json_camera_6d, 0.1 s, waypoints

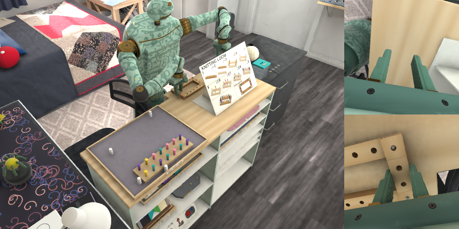R 42 -140 1684, 6 76 64, -71 48 -51, 27. L 332 -387 1836, 2 74 67, 69 48 -55, 36. Base. Camera 1050, -2 -74 -67
{"right": {"position": [0.042, -0.140, 1.684], "rotation": [0.699, 0.427, -0.574, -0.713, 0.482, -0.509], "gripper": 0.027}, "left": {"position": [0.332, -0.387, 1.836], "rotation": [0.727, -0.473, 0.498, 0.687, 0.480, -0.545], "gripper": 0.036}, "base": [0.000, 0.000, 0.000]}

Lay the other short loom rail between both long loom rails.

{"right": {"position": [0.042, -0.140, 1.684], "rotation": [0.700, 0.439, -0.564, -0.713, 0.482, -0.509], "gripper": 0.016}, "left": {"position": [0.332, -0.387, 1.836], "rotation": [0.726, -0.476, 0.496, 0.687, 0.481, -0.545], "gripper": 0.036}, "base": [0.000, 0.000, 0.000]}
